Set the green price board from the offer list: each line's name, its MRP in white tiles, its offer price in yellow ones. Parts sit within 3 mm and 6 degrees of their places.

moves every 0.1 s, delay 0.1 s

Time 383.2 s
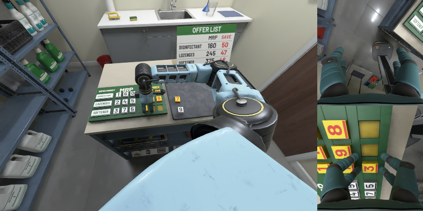C554 R486620335500600500511500401046t519469631i519531631m481530631r481470631e562567337 L381562270500600500577500564112t519566631i519434631m481434631r481566631e390520194 E460554

R501483499
R501483499
R501484499
R501489499
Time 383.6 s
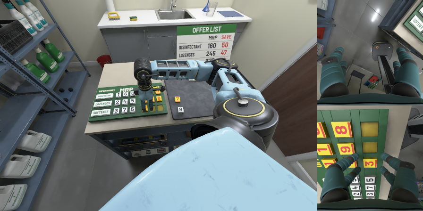C554 R486614335500600500511500401046t519469631i519531631m481530631r481469631e562565337 L381562270500600500577500564112t519566631i519434631m481434631r481566631e390520194 E460554

hold
hold
hold
B499499500
B494492500
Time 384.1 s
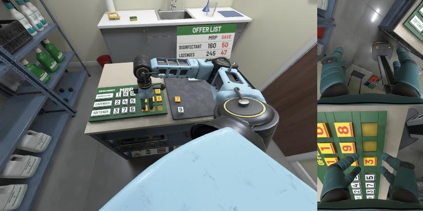C554 R486613335500600500511500401046t519469631i519531631m481530631r481469631e562565338 L381562270500600500577500564112t519566631i519434631m481434631r481566631e390520194 E460554

B486480499
B478470499
B477469499
B483476499
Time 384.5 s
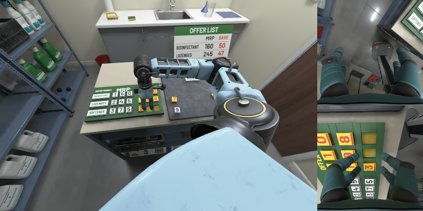C554 R487613335500600500511500401046t519469631i519531631m481530631r481469631e566565337 L382562269500600500577500564112t519566631i519434631m481434631r481566631e394519194 E460554

hold
hold
hold
hold
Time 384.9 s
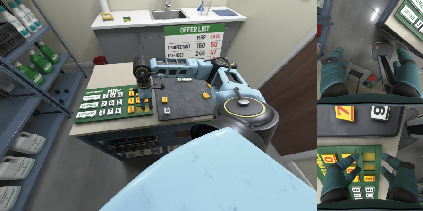C554 R484613335499600500511500401046t519469631i519531631m481530631r481469631e559565337 L379562269500600500577500564112t519566631i519434631m481434631r481566631e388520194 E460554

hold
hold
hold
hold
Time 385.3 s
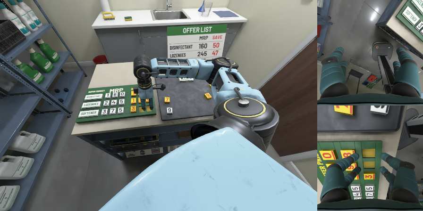C554 R486613335500600500511500401046t519469631i519531631m481530631r481469631e561565338 L381562269500600500577500564112t519566631i519434631m481434631r481566631e390520194 E460554

hold
hold
hold
hold
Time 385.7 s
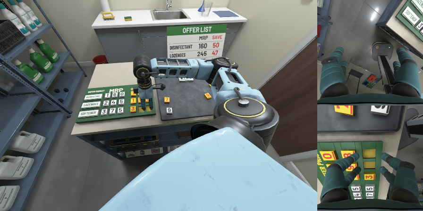C554 R486613335500600500511500401046t519469631i519531631m481530631r481469631e562565337 L381562270500600500577500564112t519566631i519434631m481434631r481566631e391520194 E460554

R503499500
R509500501
R518500503
R532500506
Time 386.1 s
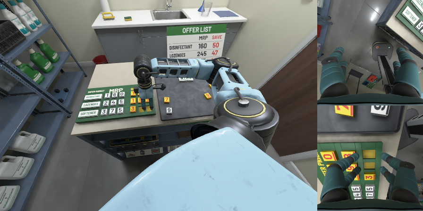C554 R487613336500600500511500401046t519469631i519531631m481530631r481469631e565564337 L381562270500600500577500564112t519566631i519434631m481434631r481566631e390520194 E460554

R545499508500501500500
R556499511
R561500512500502500500
R563500513500502500500
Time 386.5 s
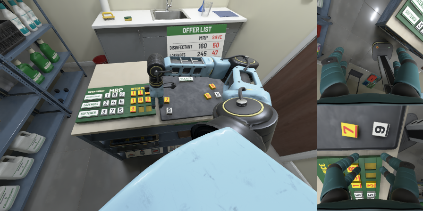C554 R503613339499600500510500401046t519469631i519531631m481530631r481469631e582557329 L381562270500600500577500564112t519566631i519434631m481434631r481566631e390520194 E460554

R564500512500503499500
R564499512500503499500
R564499512500503499500
R564499513500503499500e528469456
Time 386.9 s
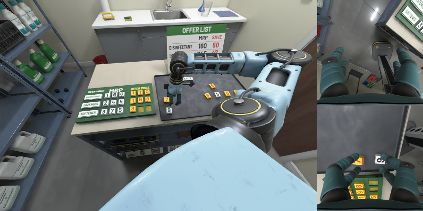C554 R522613343499600500508500400046t519469631i519531631m481530631r481469631e594547318 L380562270500600500577500564112t519566631i519434631m481434631r481566631e390520194 E460554

R564499513500504499500e523475457
R564499513500504500500e517477459
R564500512500504500500e513479462
R564500512500504499500e509484468
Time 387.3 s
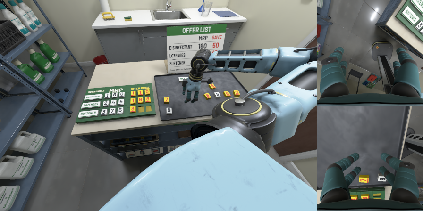C554 R548613348499600500503500400046t519469631i519531631m481530631r481469631e604534299 L380562270500600500577500564112t519566631i519434631m481434631r481566631e390520195 E460554

R564499512500504499500e507489472
R564499513500504499500
R564499513500504499500
R564499513500504499500
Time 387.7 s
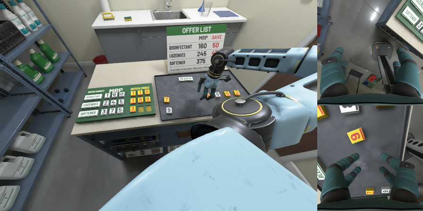C554 R570613353499600500498500400046t519469631i519531631m481530631r481469631e606531290 L380562270500600500577500564112t519566631i519434631m481434631r481566631e390520195 E460554

R564499512501503499500
R564500512501503499500e503505493
R564500512501503499500
R563500513500503499500
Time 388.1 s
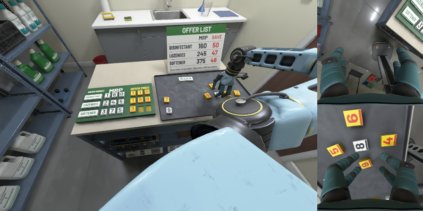C554 R590613357499600500494500400046t519469631i519531631m481530631r481469631e607531287 L380562270500600500577500564112t519566631i519434631m481434631r481566631e390520195 E460554

R563500513500503499500
R563501513500503499500
R562503512500503499500
R557508511
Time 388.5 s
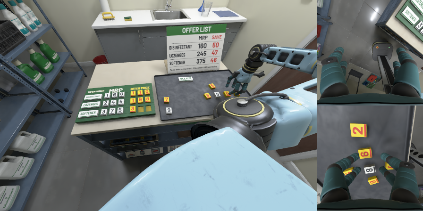C554 R616613362499600500490499400046t519469631i519531631m481530631r481469631e607535291 L380562270500600500577500564112t519566631i519434631m481434631r481566631e390520195 E460554

R549513510501502499500
R534517507
R519517504
R508512502
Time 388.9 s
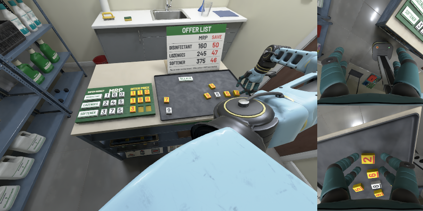C554 R632618365499600500488500401046t519469631i519531631m481530631r481469631e605540298 L380562270500600500577500564112t519566631i519434631m481434631r481566631e389520195 E460554

hold
hold
R499500499
hold
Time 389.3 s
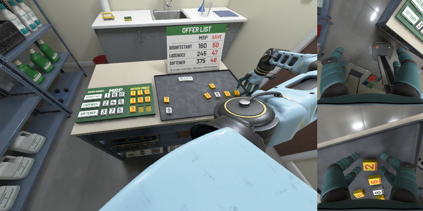C554 R633620366499600500488500401046t519469631i519531631m481530631r481469631e605541299 L380562270500600500577500564112t519566631i519434631m481434631r481566631e390520195 E460554

hold
hold
R499499499
R498499498
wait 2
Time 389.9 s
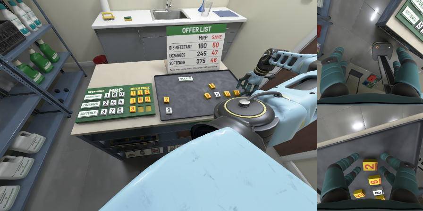C554 R633621366500600500488500401046t519469631i519531631m481530631r481469631e605541299 L380562270500600500577500564112t519566631i519434631m481434631r481566631e390520195 E460554

hold
R499502499
R499505500
R499510500
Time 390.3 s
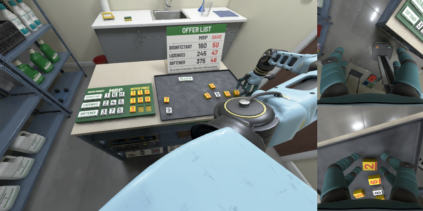C554 R632621366500600500488500401046t519469631i519531631m481530631r481469631e605541299 L380562270500600500577500564112t519566631i519434631m481434631r481566631e390520195 E460554

R499512499e500508502
hold
R500504498
hold
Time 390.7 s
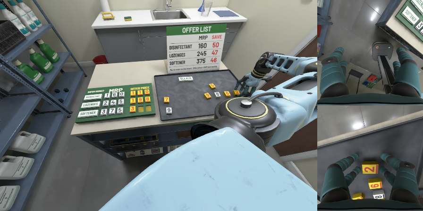C554 R632625366500600500488500401046t519469631i519531631m481530631r481469631e605543299 L380562270500600500577500564112t519566631i519434631m481434631r481566631e390520195 E460554

R500499499
hold
Rt500505500i500495500m500496500r500504500
hold
Rt500505500m500496500r500504500
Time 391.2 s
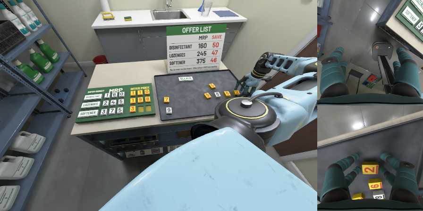C554 R632625366500600500488500401040t519472631i519528631m481528631r481471631e605543299 L380562270500600500577500564112t519566631i519434631m481434631r481566631e390520195 E460554

Rt500504499i500494499m500494499r500506499
Rt500510497i500484496m500484496r500516496
Rt500516495i500476492m500475492r500525492
R500498498t500497501i500504501m500500501r500501501
